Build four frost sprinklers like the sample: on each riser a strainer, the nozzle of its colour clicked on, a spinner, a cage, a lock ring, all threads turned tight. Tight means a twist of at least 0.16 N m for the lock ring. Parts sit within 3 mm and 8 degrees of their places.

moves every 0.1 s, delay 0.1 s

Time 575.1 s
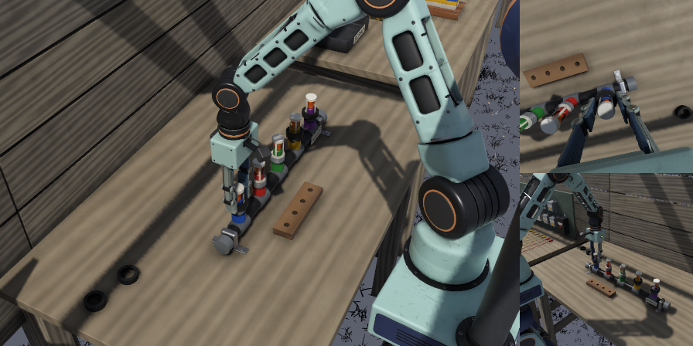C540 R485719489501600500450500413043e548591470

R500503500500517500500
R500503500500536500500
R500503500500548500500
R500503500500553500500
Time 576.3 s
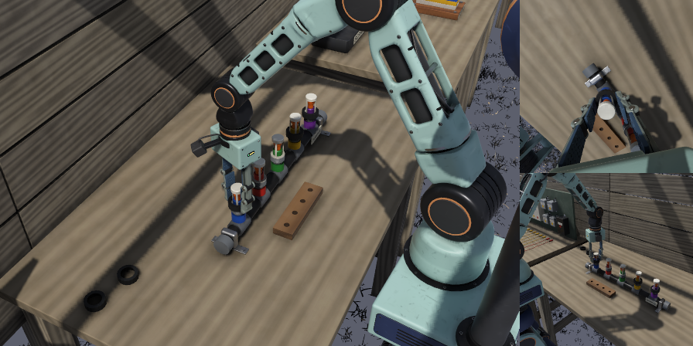C540 R485719489500600500453500588043e538588455

R499503500500557500500
R499503501500556500500
R499503501500557500500e488502485
R499503501500556500500
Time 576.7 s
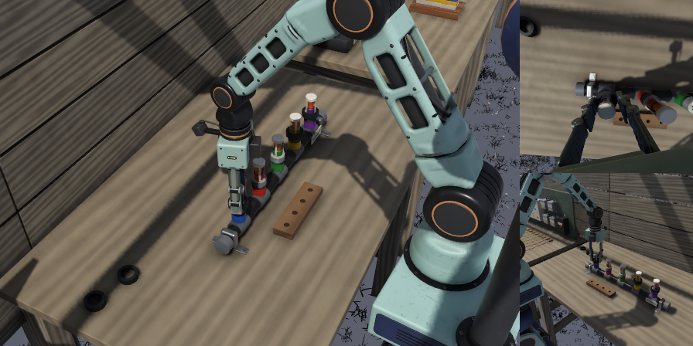C540 R485719488500600500535500594043e534588449

R499503501500556500500
R499503501500556500500
R499503501500556500500
R499503501500557500500
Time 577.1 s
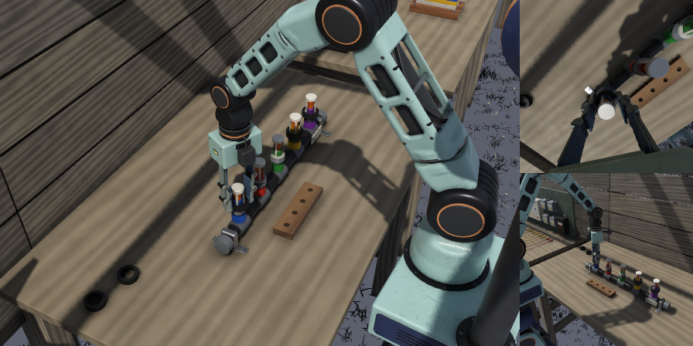C540 R485719488500600500593500537043e530589443

R500503501500557500500
R500503501500555500500
R500503501500556500500
R500503501500556500500
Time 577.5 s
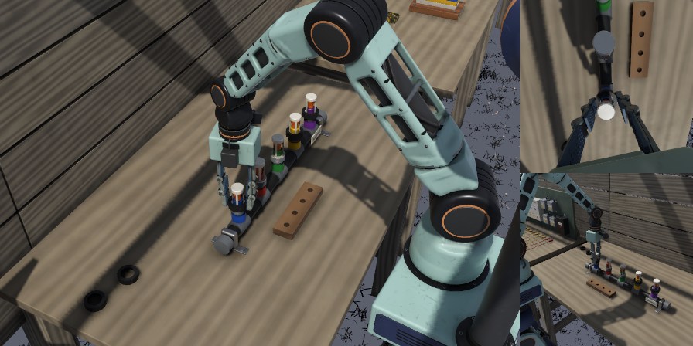C540 R485719488500600500589500455043e526590437

R500503501500557500500e487508482
R500503501500557500500
R500503501500555500500
R500503501500557500500
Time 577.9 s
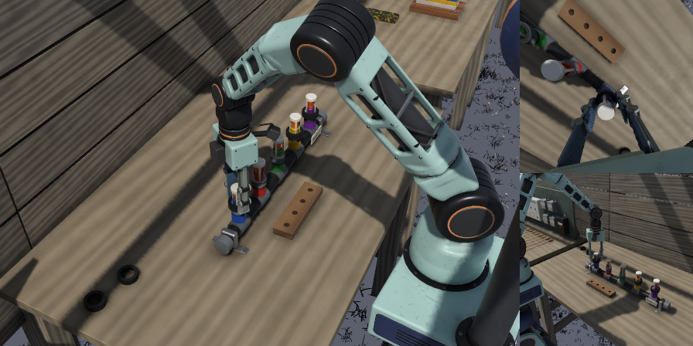C540 R485719488500600500526500403043e521594430

R500503501500557500500
R500503501500556500500
R500503500500557500500
R500503500500553500500
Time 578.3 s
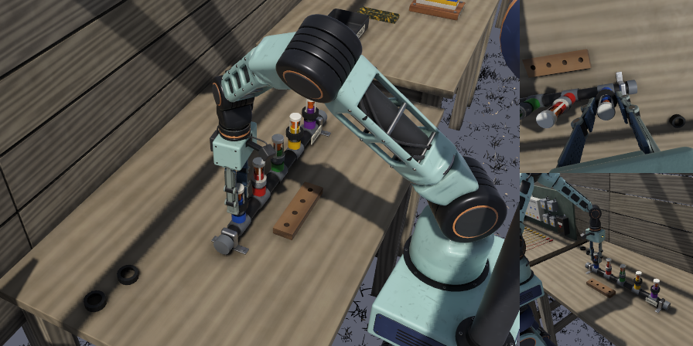C540 R485719489500600500444500417043e516598423

R500503500500543500500
R500503500500530500500
R500503500500516500500
R500503500500505500500
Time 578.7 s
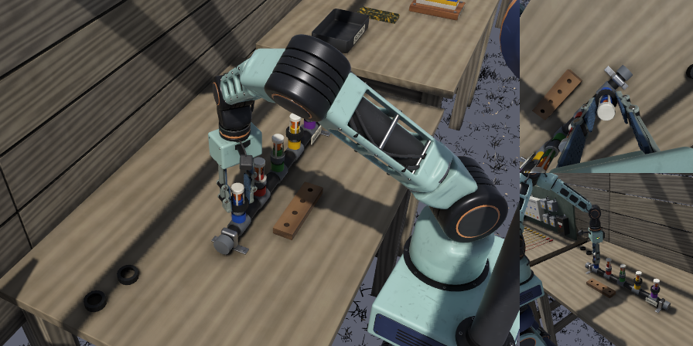C540 R485719489500600500413500451043e513601420

hold
hold
R500500500
hold
hold
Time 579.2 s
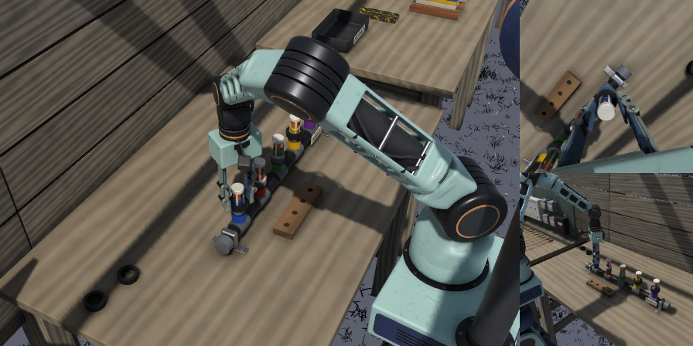C540 R485719489500600500412500452043e513601420

hold
R500500500500500500510
hold
hold
hold
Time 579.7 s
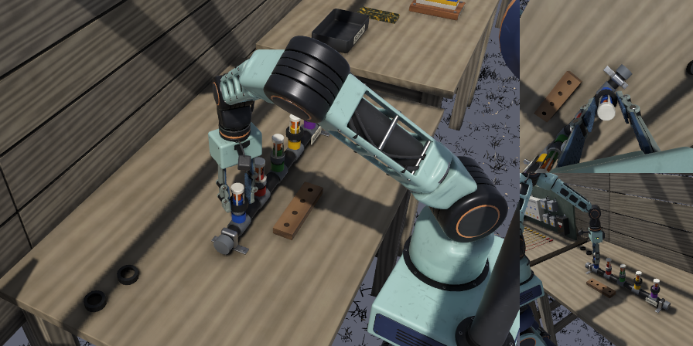C540 R485719489500600500412500452053e513601420

R499501500500494500500
R500502500500478500500
R500502501500462500500
R500501500500452500500
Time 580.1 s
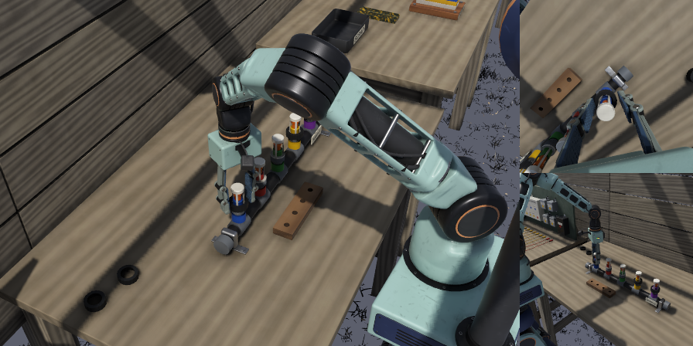C540 R485720489500600500425500434053e514599422

R500500500500446500500
R501499500500445500500
R500499500500444500500
R500500500500445500500
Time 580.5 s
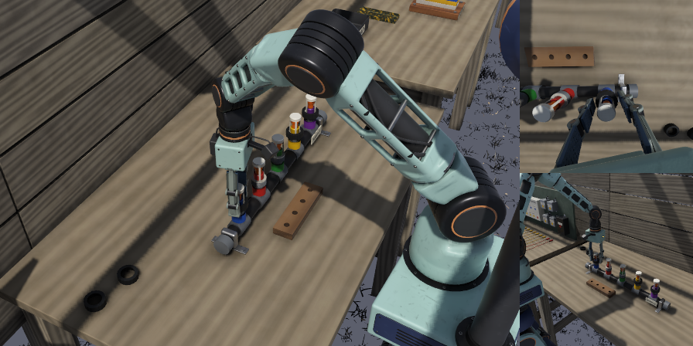C540 R485720489500600500497500400053e520594430

R500500500500445500500
R500500500500446500500
R500500500500445500500
R500500500500444500500
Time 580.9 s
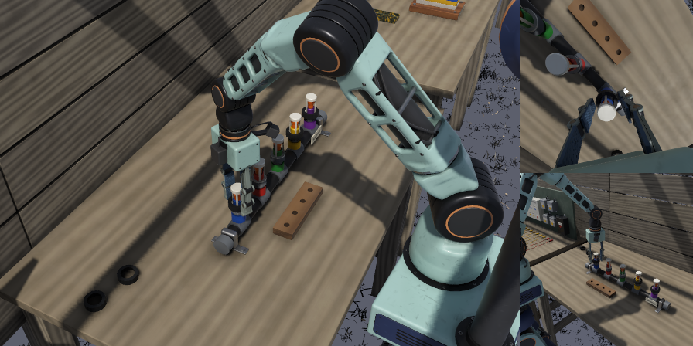C540 R485720489500600500572500430053e525591436

R500500500500445500500
R500500500500445500500
R500500500500445500500
R500500500500446500500
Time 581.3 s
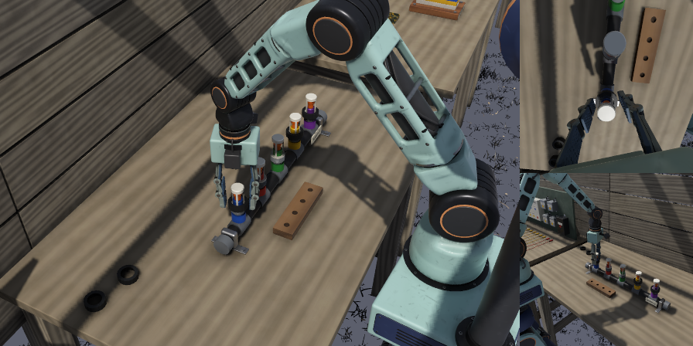C540 R485720489500600500600500507053e530589443

R500500500500444500500
R500500500500445500500
R500500500500445500500
R500500500500446500500
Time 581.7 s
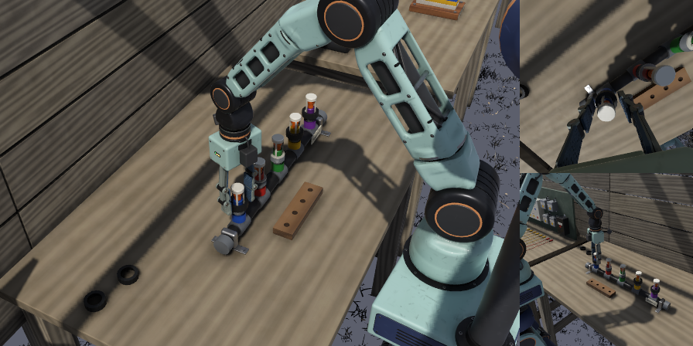C540 R485720489500600500561500580053e534588449

R500500500500445500500e506500510
R500500500500445500500
R500500500500446500500
R500500500500445500500
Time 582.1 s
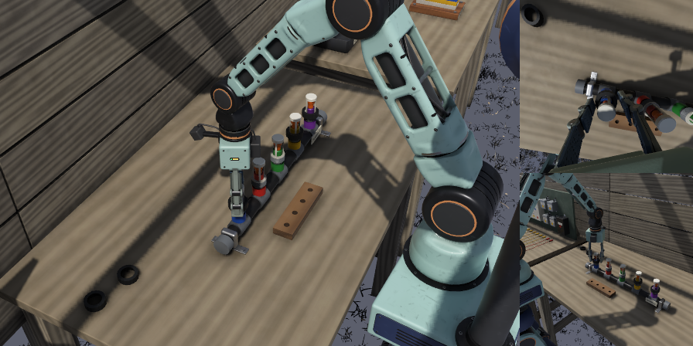C540 R485720489500600500482500598053e537588454

R500500500500445500500
R500500500500445500500
R500500500500444500500
R500500500500445500500
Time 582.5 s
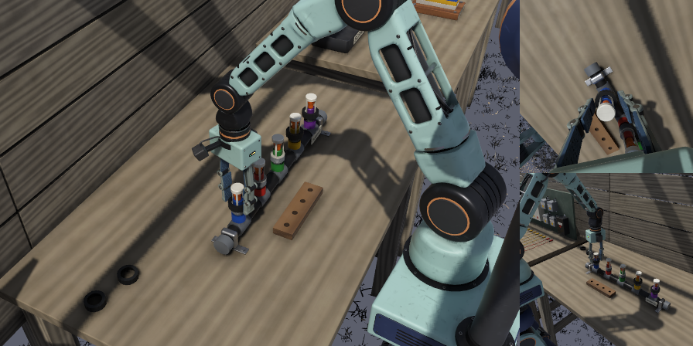C540 R485720489500600500414500552053e541589460

R500500500500445500500
R500500500500445500500
R500500500500445500500
R500500500500445500500
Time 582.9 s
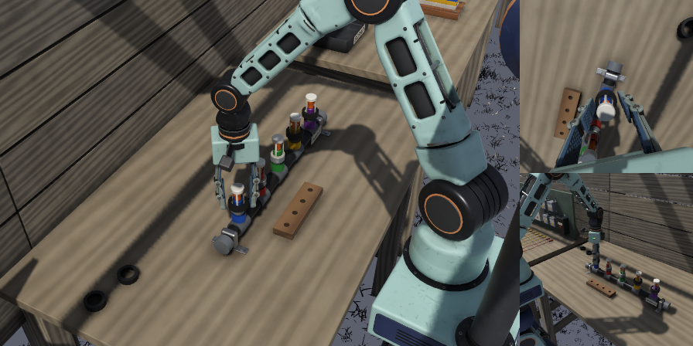C540 R485720489501600500404500471053e545590466

R500500500500447500500
R501500500500453500500
R501501500500464500487e510505515
R500501500500481500500
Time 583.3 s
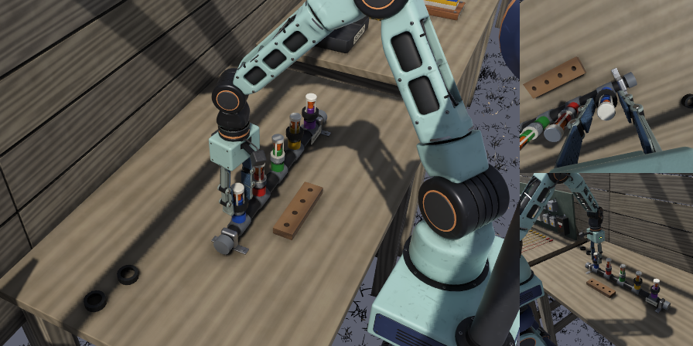C540 R485720489501600500450501413053e549592472

hold
R500500501500500500500
hold
R500500501500500500495
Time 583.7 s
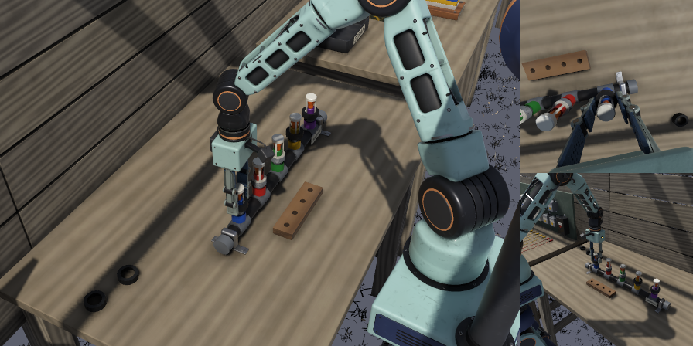C540 R485720488501600500459500409044e549592473

R500500501500507500500
R500500501500523500500
R500500501500539500500
R500500501500550500500
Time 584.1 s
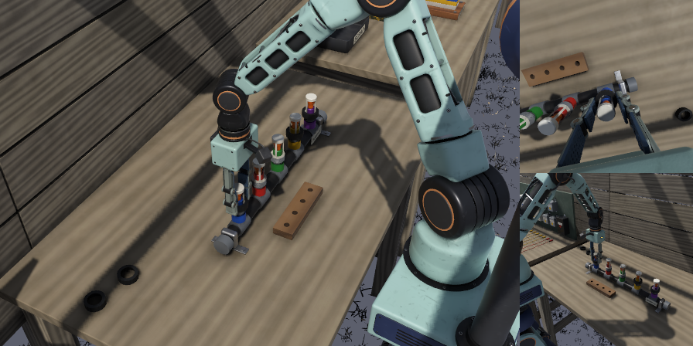C540 R485720488501600500439500420043e548591471

R500500501500554500500
R500500501500557500500
R500500500500556500500
R500500500500556500500
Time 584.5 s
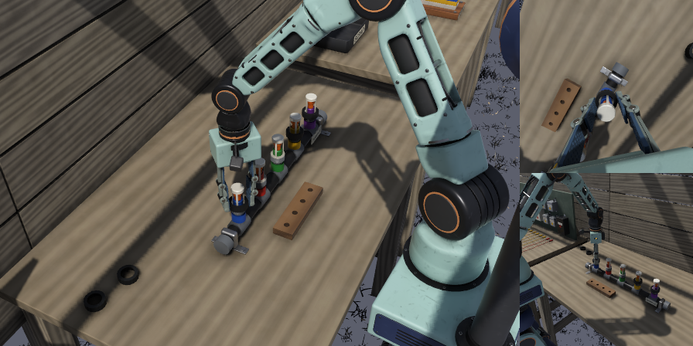C540 R485720489500600499400500490043e544590465

R500500500500555500500
R500500501500555500500
R500500501500556500500
R500500500500556500500
